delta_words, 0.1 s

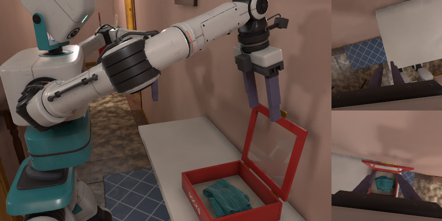R 242 285 657, 24 97 7, 29 0 -96, 80. L -63 434 1176, 0 100 0, 15 0 -99, 28. Base. Camera 566, -1 39 92, 100 4 0

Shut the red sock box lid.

R right 7 up 12 away 2 tipright 1 L right 0 tipaway 0 B500500500
